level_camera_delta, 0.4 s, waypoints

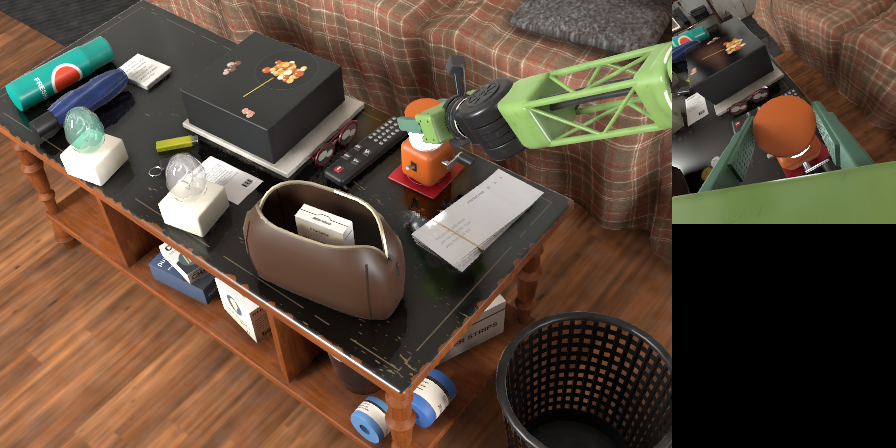R 57 943 1115, -41 54 73, 87 0 49, 69. Camera 1074, -7 73 68, 100 9 0

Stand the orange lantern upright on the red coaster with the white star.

R500500500501500500525
